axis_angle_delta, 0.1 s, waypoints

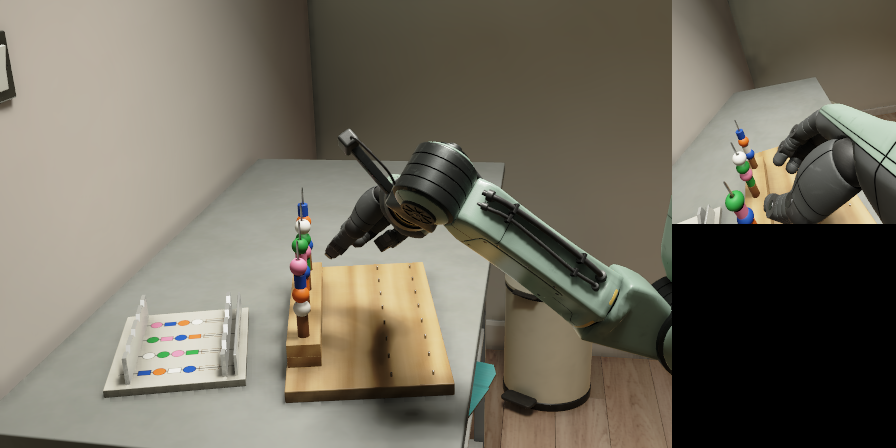R 464 -239 148, 58 -46 -68, -59 -80 3, 36, tips 19 28 149, 31 82 150, 8 84 150, -14 48 79. Camera 587 813 567, -10 -93 -35, -99 12 -5

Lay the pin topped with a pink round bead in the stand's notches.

position: 0.5 4.2 -1.6; rotation: -0.55 -0.78 -0.30 8.3; gripper: 2.3; thumb: 0.0 0.7 -0.1; index: 0.0 -0.5 0.0; middle: 0.0 -0.7 0.0; ring: 0.0 0.0 0.0
